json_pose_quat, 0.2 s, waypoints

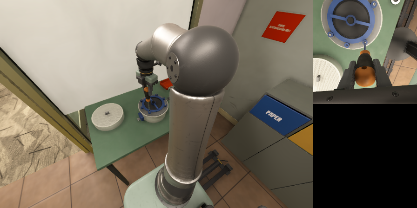R 450 -95 301, 0 0 -100, -95 -30 0, 31. Base. Camera 2 110 723, 59 -34 -73, -50 -86 0
{"arm": {"position": [0.450, -0.095, 0.301], "rotation": [0.001, 0.808, -0.590, 0.001], "gripper": 0.031}, "base": [0.000, 0.000, 0.000]}

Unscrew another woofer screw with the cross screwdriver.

{"arm": {"position": [0.451, -0.096, 0.301], "rotation": [0.001, 0.630, -0.776, 0.001], "gripper": 0.021}}
